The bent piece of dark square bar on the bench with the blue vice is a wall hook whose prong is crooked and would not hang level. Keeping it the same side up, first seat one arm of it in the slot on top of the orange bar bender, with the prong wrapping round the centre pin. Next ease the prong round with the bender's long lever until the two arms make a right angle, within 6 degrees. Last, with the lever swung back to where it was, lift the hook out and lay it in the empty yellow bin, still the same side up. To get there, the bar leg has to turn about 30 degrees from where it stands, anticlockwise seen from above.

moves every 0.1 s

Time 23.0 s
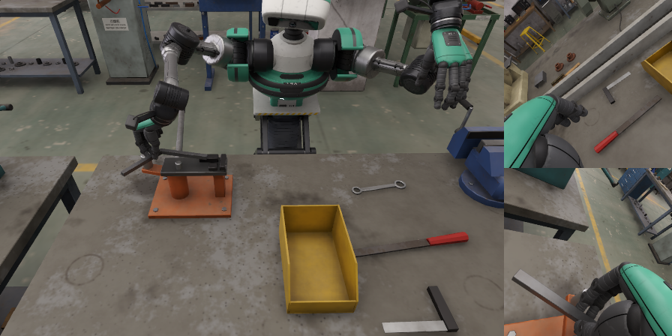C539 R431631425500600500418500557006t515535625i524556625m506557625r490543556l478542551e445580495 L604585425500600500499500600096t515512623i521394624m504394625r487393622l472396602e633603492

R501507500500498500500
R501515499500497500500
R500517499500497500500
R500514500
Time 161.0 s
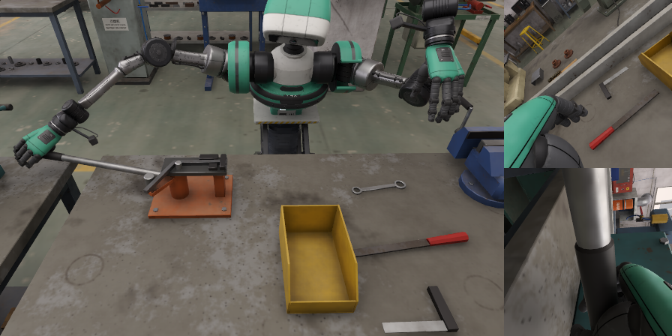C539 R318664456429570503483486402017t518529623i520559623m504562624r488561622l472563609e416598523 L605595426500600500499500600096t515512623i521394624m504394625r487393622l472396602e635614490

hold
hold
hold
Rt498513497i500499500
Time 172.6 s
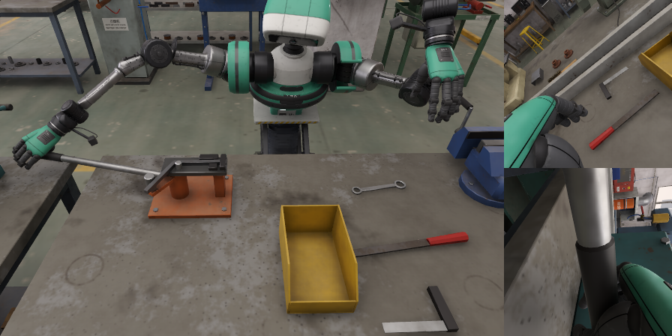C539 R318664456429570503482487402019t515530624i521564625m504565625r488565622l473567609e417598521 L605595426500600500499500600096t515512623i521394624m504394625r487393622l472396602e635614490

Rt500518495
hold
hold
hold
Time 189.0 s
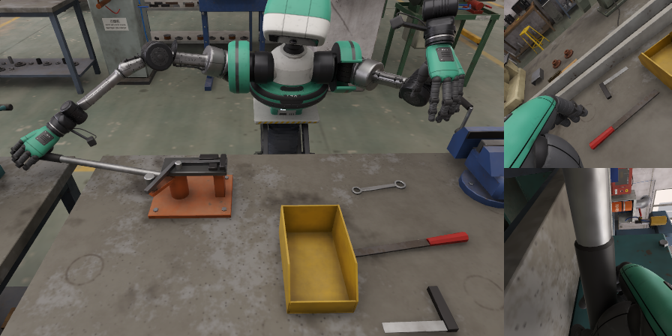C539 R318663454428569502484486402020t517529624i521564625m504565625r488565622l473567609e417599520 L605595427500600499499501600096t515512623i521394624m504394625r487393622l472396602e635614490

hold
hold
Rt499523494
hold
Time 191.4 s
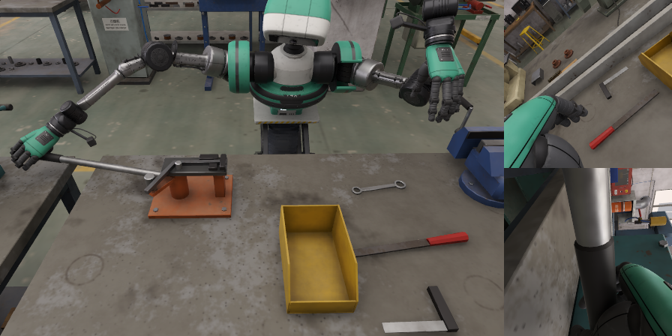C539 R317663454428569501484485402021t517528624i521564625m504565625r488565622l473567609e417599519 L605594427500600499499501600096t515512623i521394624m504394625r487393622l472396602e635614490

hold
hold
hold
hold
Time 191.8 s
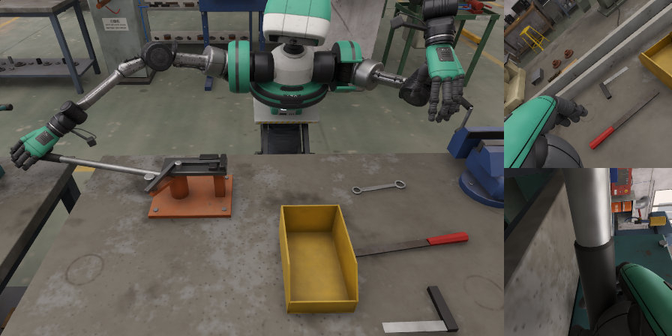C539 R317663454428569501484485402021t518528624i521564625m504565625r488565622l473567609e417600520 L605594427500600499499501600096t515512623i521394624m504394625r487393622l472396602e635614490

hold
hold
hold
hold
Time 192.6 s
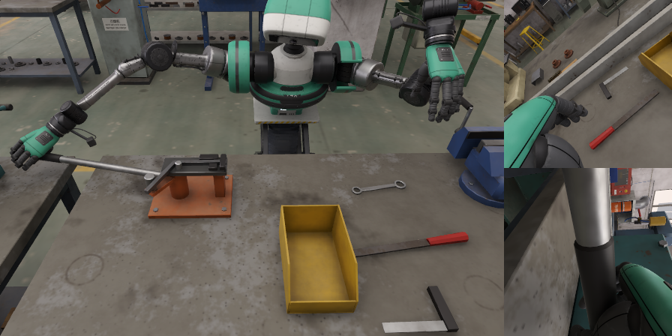C539 R317663454428569501484485402021t518528624i521564625m504565625r488565622l473567609e417600520 L605594427500600499499501600096t515512623i521394624m504394625r487393622l472396602e635614490

hold
Rt498523494
hold
hold
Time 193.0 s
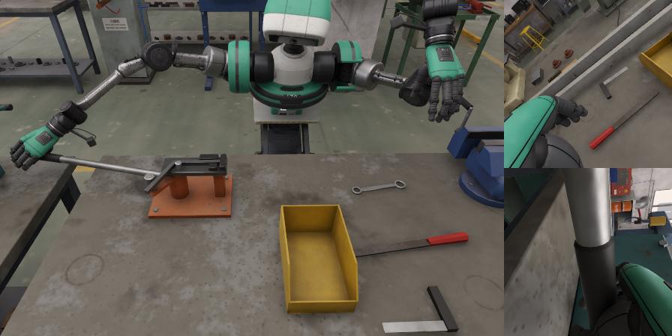C539 R317663454428569501484485402021t518528624i521564625m504565625r488565622l473567609e417600520 L605594427500600499499501600096t515512623i521394624m504394625r487393622l472396602e635614490

hold
hold
hold
hold
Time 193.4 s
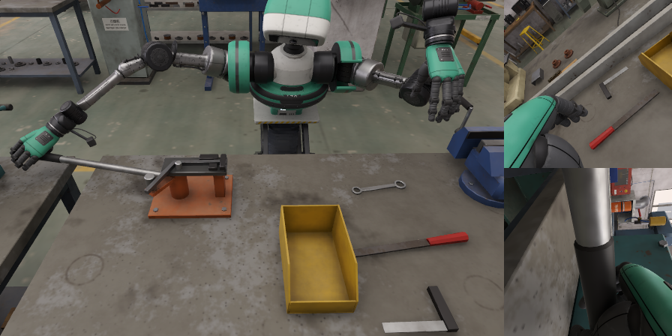C539 R317663454428569501484485402021t518528624i521564625m504565625r488565622l473567609e417600520 L605594427500600499499501600096t515512623i521394624m504394625r487393622l472396602e635614490

hold
hold
hold
hold
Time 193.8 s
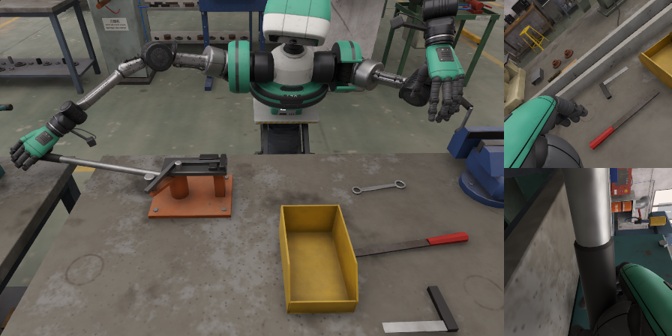C539 R317663454428569501484485402021t518528624i521564625m504565625r488565622l473567609e417600520 L605594427500600499499501600096t515512623i521394624m504394625r487393622l472396602e635614490

hold
hold
hold
hold
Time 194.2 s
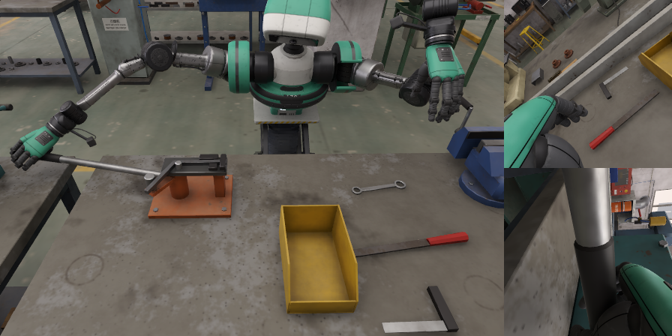C539 R317663454428569501484485402021t518528624i521564625m504565625r488565622l473567609e417600519 L605595427500600499499501600096t515512623i521394624m504394625r487393622l472396602e635614490

hold
hold
hold
hold
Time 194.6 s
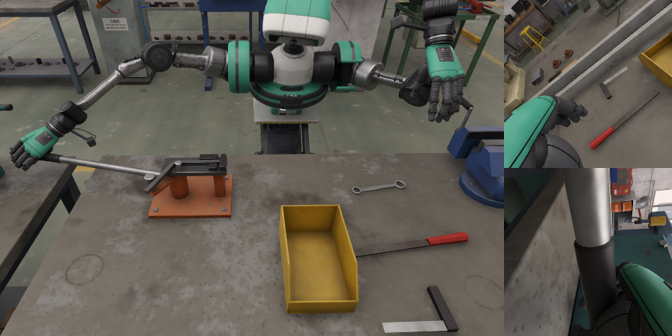C539 R317663454428569501484485402021t518528624i521564625m504565625r488565622l473567609e417599519 L605595427500600499499501600096t515512623i521394624m504394625r487393622l472396602e635614490

hold
hold
hold
hold
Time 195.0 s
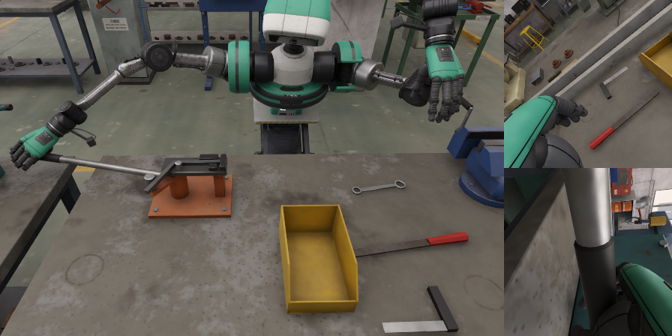C539 R317663454428569501484485402021t517528624i521564625m504565625r488565622l473567609e417599519 L605595427500600499499501600096t515512623i521394624m504394625r487393622l472396602e635614490

hold
hold
hold
hold
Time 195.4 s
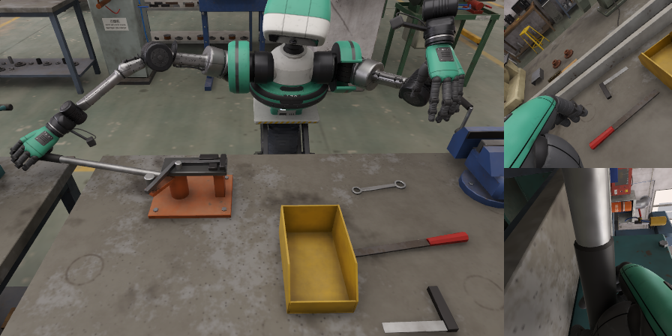C539 R317663454428569501484485402021t517529624i521564625m504565625r488565622l473567609e417599519 L605595427500600499499500600096t515512623i521394624m504394625r487393622l472396602e635614490

hold
hold
hold
hold
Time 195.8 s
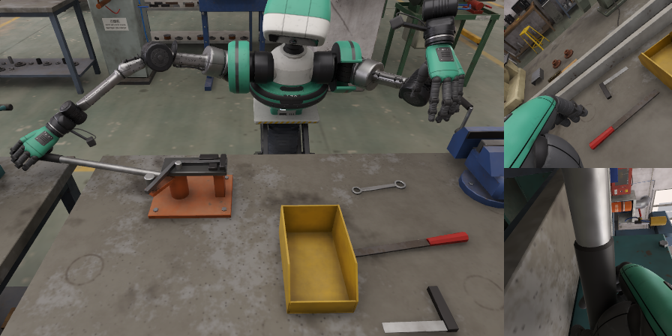C539 R317663454428569501484485402021t517529624i521564625m504565625r488565622l473567609e418599519 L605595426500600500499500600096t515512623i521394624m504394625r487393622l472396602e635614490

Rt498522495
hold
hold
hold
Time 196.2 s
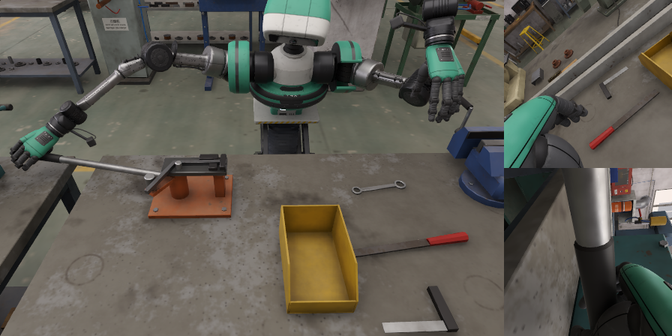C539 R317663454428569501484485402021t517528625i521564625m504565625r488565622l473567609e418599519 L605595426500600500499500600096t515512623i521394624m504394625r487393622l472396602e635614490

R502502488
Rt499523494
hold
hold
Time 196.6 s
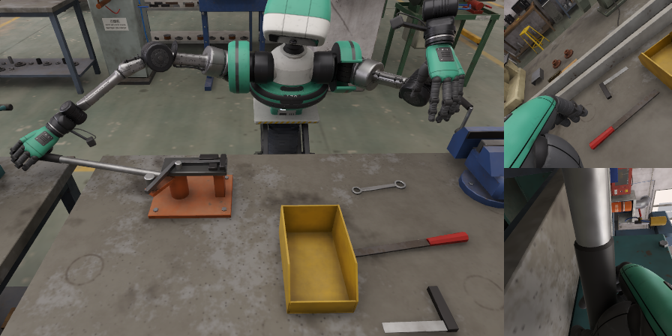C539 R317663454428569501484485402021t517528625i521564625m504565625r488565622l473567609e418600519 L605595427500600499499501600096t515512623i521394624m504394625r487393622l472396602e635614490

hold
Rt498523494
hold
hold
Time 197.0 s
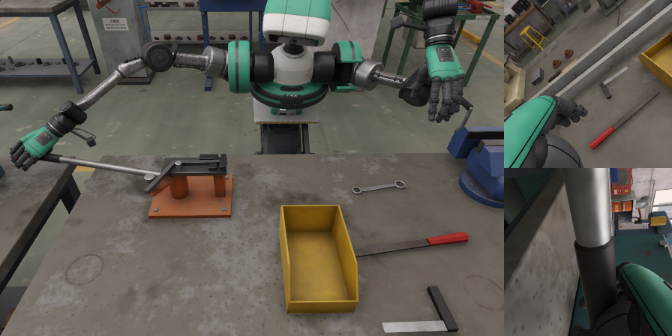C539 R317663454428569501484485402021t517528624i521564625m504565625r488565622l473567609e418600519 L605595427500600499499501600096t515512623i521394624m504394625r487393622l472396602e635614490

hold
hold
hold
hold
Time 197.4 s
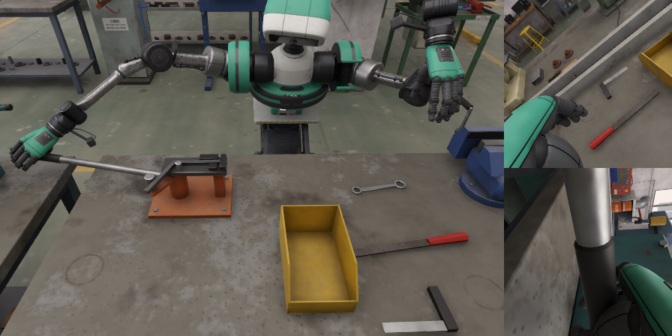C539 R317663454428569501484485402021t517528624i521564625m504565625r488565622l473567609e418600519 L605595427500600499499501600096t515512623i521394624m504394625r487393622l472396602e635614490

Rt499524494
hold
hold
hold
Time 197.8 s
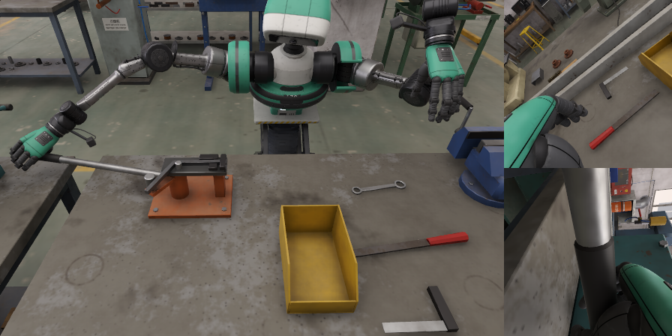C539 R317663454428569501484485402021t517529625i521564625m504565625r488565622l473567609e418600519 L605595427500600499499501600096t515512623i521394624m504394625r487393622l472396602e635614490

hold
hold
hold
hold
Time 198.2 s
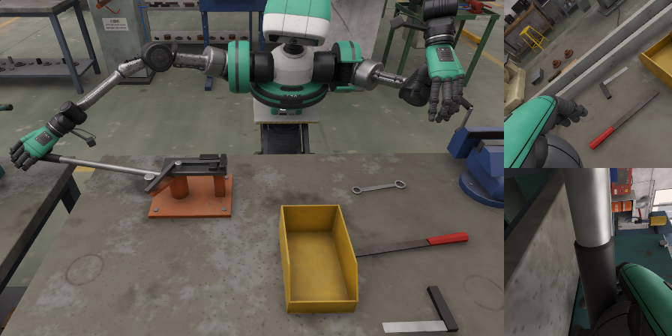C539 R317663454428569502484485402020t517529624i521564625m504565625r488565622l473567609e418600519 L605595426500600499499501600096t515512623i521394624m504394625r487393622l472396602e635614490

Rt499524493
hold
hold
hold
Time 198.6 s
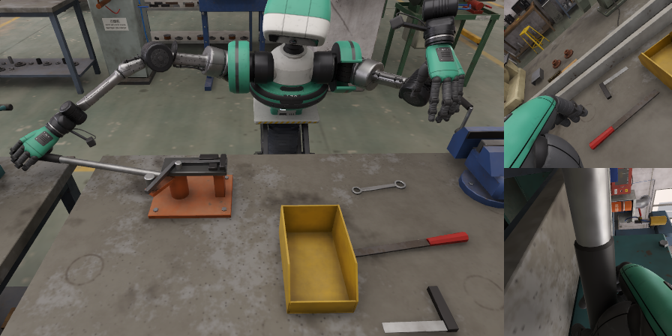C539 R317663454428569502484485402019t517530624i521564625m504565625r488565622l473567609e418599519 L605595426500600500499500600096t515512623i521394624m504394625r487393622l472396602e635614490

Rt498522494
hold
hold
hold
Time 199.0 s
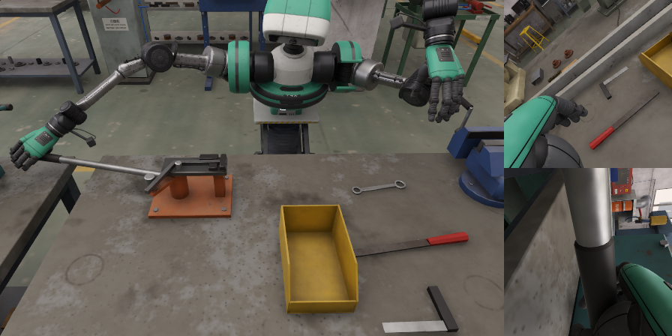C539 R317663454428569502484486402019t517530624i521564625m504565625r488565622l473567609e418599518 L605595426500600500499500600096t515512623i521394624m504394625r487393622l472396602e635614490

R503502488502502500500
hold
hold
R502502489t499521494
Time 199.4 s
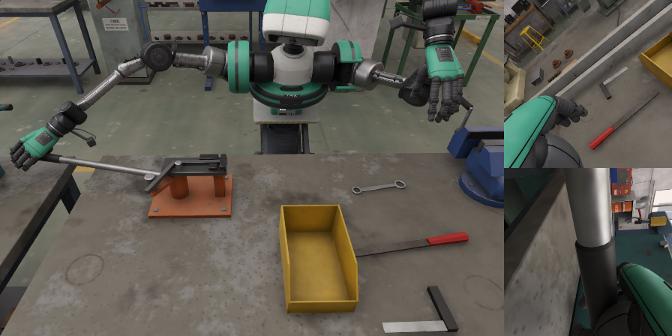C539 R317664454428569501484485402019t516530624i521564625m504565625r488565622l473567609e417599519 L605594426500600500499500600096t515512623i521394624m504394625r487393622l472396602e635614490

Rt499521495
hold
hold
hold
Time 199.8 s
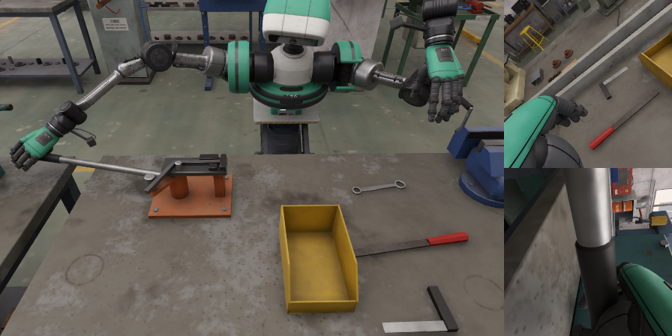C539 R318664454428570501484485402019t516530624i521564625m504565625r488565622l473567609e418599519 L605595426500600500499500600096t515512623i521394624m504394625r487393622l472396602e635614490

R502501488t500520494
hold
hold
Rt500518495
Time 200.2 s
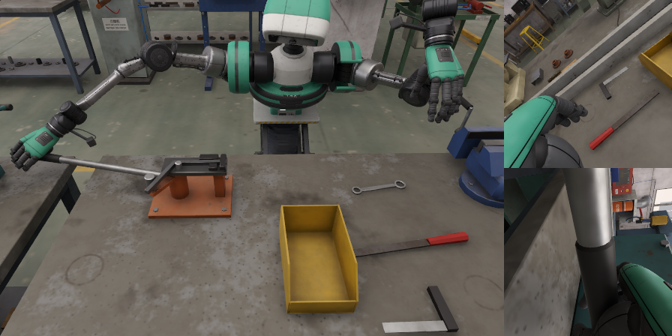C539 R318664454428570502484486402018t516531624i521564625m504565625r488565622l473567609e418599519 L605595426500600500499500600096t515512623i521394624m504394625r487393622l472396602e635614490

hold
Rt499517496
hold
hold
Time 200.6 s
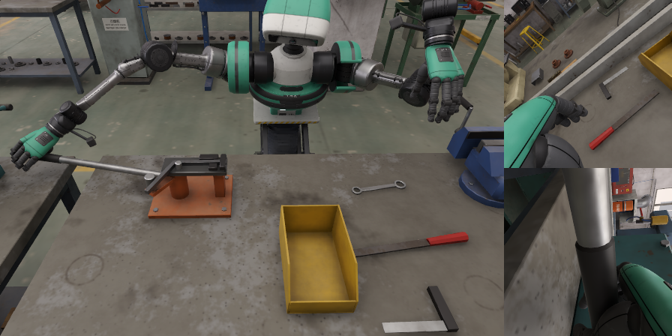C539 R318664454429570502484486402019t515531624i521564625m504565625r488565622l473567609e418599518 L605595426500600500499500600096t515512623i521394624m504394625r487393622l472396602e635614490

Rt500517496
hold
hold
hold
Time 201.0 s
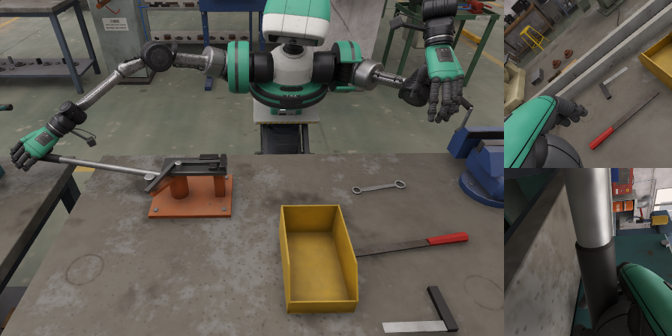C539 R318664454429570502484486402019t515530624i521564625m504565625r488565622l473567609e418599518 L605595426500600500499500600096t515512623i521394624m504394625r487393622l472396602e635614490

Rt500517496
hold
Rt500516496
hold
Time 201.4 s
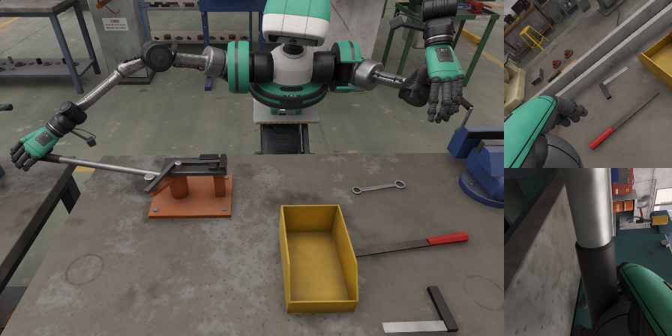C539 R318664454429570502484486402019t515530624i521564625m504565625r488565622l473567609e418599518 L605595426500600500499500600096t515512623i521394624m504394625r487393622l472396602e635614490

hold
hold
hold
Rt500515496
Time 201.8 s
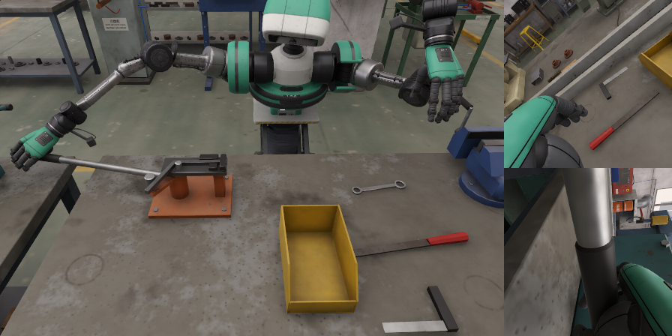C539 R318664454429570502484486402019t515530624i521564625m504565625r488565622l473567609e418599518 L605595426500600500499500600096t515512623i521394624m504394625r487393622l472396602e635614490

hold
hold
hold
hold
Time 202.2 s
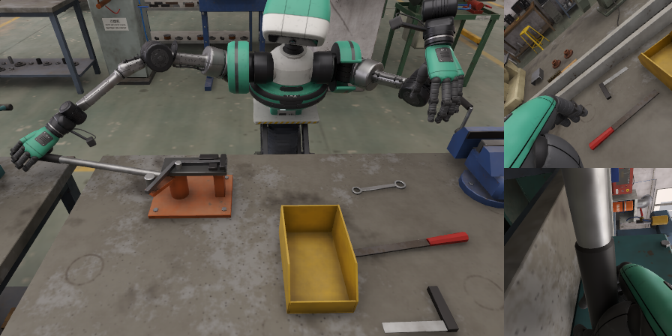C539 R318664454429570502484486402019t515530624i521564625m504565625r488565622l473567609e418599518 L605595426500600500499500600096t515512623i521394624m504394625r487393622l472396602e635614490

hold
Rt500514497
hold
hold
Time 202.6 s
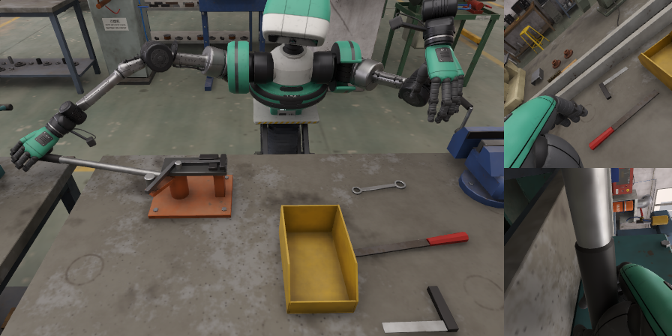C539 R318664454429570502484486402019t515530624i521564625m504565625r488565622l473567609e418598518 L605595426500600500499500600096t515512623i521394624m504394625r487393622l472396602e635614490

hold
Rt501514497
hold
hold
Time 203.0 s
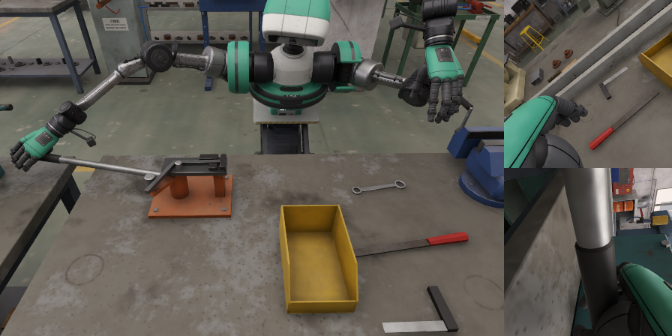C539 R318664454429570502484486402020t515530624i521564625m504565625r488565622l473567609e418598518 L605595426500600500499500600096t515512623i521394624m504394625r487393622l472396602e635614490

hold
hold
hold
Rt501513497
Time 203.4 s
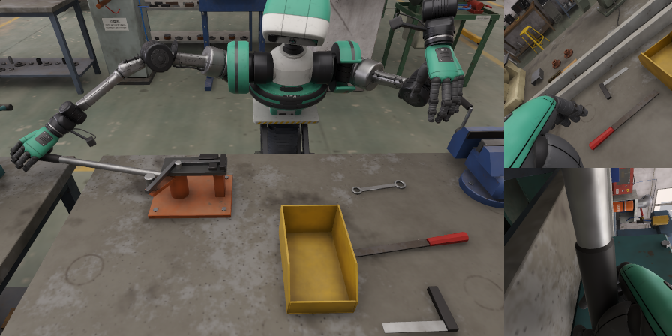C539 R318664454429570502484486402020t515530624i521564625m504565625r488565622l473567609e418598518 L605595426500600500499500600096t515512623i521394624m504394625r487393622l472396602e635614490

hold
hold
hold
hold
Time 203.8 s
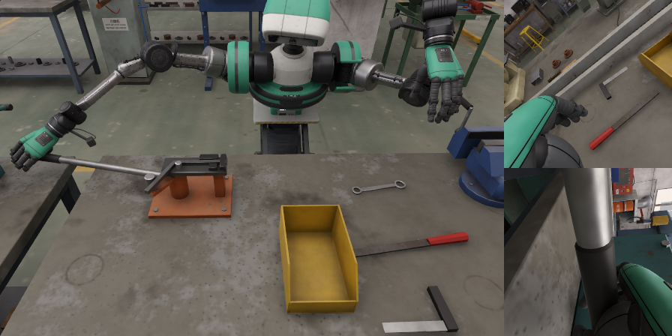C539 R318664454429570502484486402020t515530624i521564625m504565625r488565622l473567609e418598518 L605595426500600500499500600096t515512623i521394624m504394625r487393622l472396602e635614490

R501501489
hold
hold
hold
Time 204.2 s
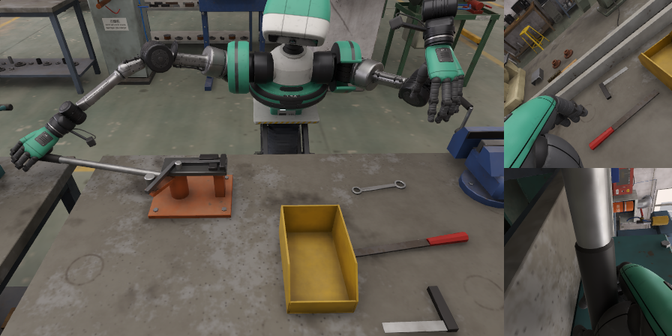C539 R318664453429570502484486402020t515529624i521564625m504565625r488565622l473567609e418599518 L605595426500600500499500600096t515512623i521394624m504394625r487393622l472396602e635614490

R501501489
hold
Rt502513497
hold
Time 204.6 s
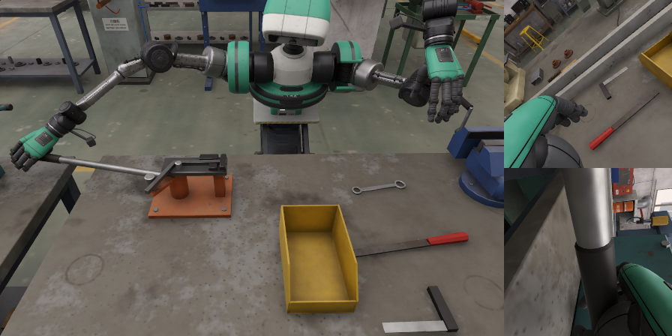C539 R318664453429570502484486402020t515529624i521564625m504565625r488565622l473567609e418599518 L605595426500600500499500600096t515512623i521394624m504394625r487393622l472396602e635614490

R501501489
hold
Rt501513498
hold
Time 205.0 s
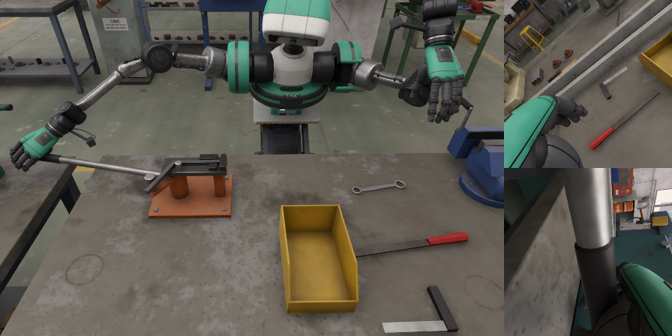C539 R318664453429570502484486402020t516529624i521564625m504565625r488565622l473567609e418599518 L605595426500600500499500600096t515512623i521394624m504394625r487393622l472396602e635614490

hold
Rt500515497
hold
hold
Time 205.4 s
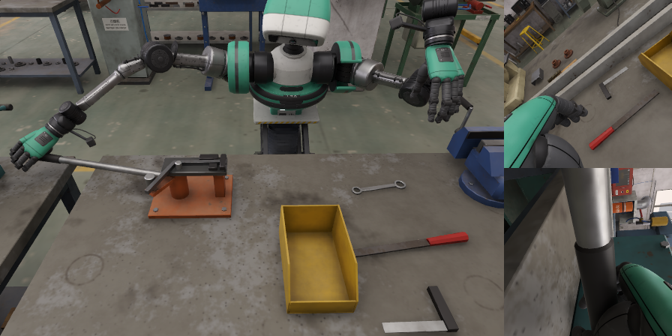C539 R318664453428570501484486402021t515528625i521564625m504565625r488565622l473567609e418599518 L605595426500600500499500600096t515512623i521394624m504394625r487393622l472396602e635614490

R502501489t500516497
hold
hold
hold
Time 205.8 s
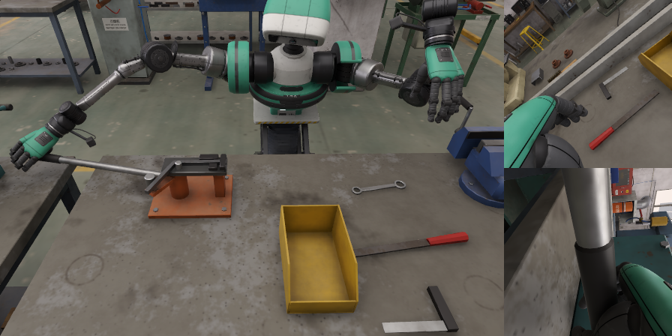C539 R318664453428570501484486402021t515528625i521564625m504565625r488565622l473567609e418599518 L605595426500600500499500600096t515512623i521394624m504394625r487393622l472396602e635614490

hold
Rt500517496
hold
hold
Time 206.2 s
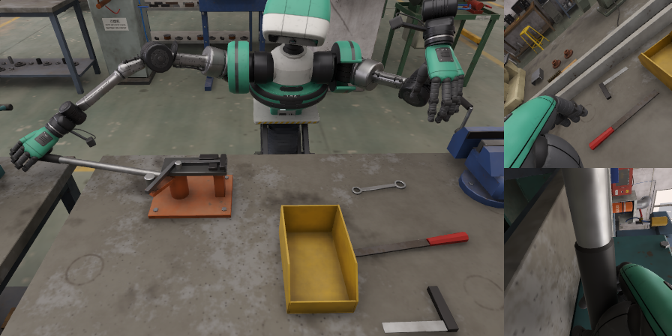C539 R318664453428570501484486402021t515529624i521564625m504565625r488565622l473567609e418599518 L605595426500600500499500600096t515512623i521394624m504394625r487393622l472396602e635614490

hold
R501501488
R501501488502502501500
hold
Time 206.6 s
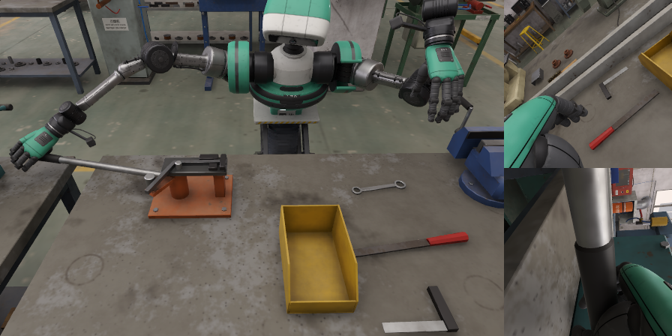C539 R317664453428570501485486402021t516529624i521564625m504565625r488565622l473567609e418599518 L605595426500600500499500600096t515512623i521394624m504394625r487393622l472396602e635614490

hold
Rt499517496
hold
hold
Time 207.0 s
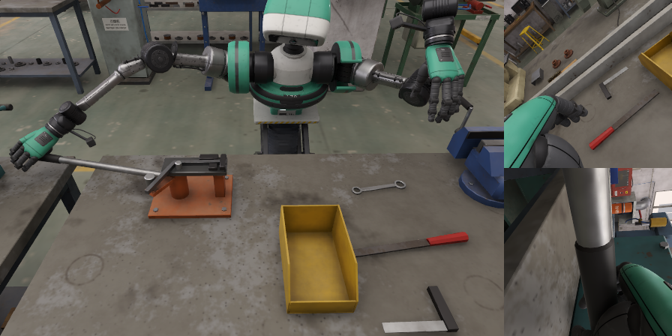C539 R317663453428569501485485402021t516528624i521564625m504565625r488565622l473567609e418600518 L605595426500600500499500600096t515512623i521394624m504394625r487393622l472396602e635614490

Rt498518496
hold
hold
hold
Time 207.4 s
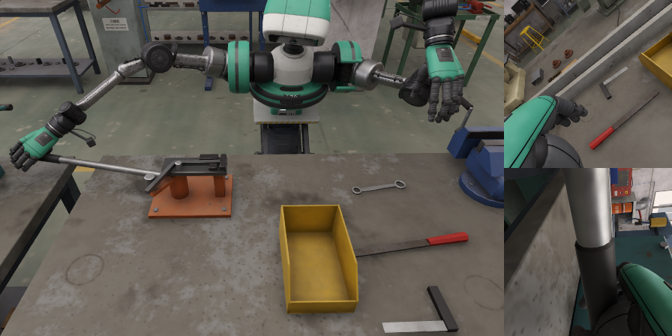C539 R317663453428569501485485402021t516528624i521564625m504565625r488565622l473567609e418600518 L605595426500600500499500600096t515512623i521394624m504394625r487393622l472396602e635614490

hold
Rt498519496
hold
hold
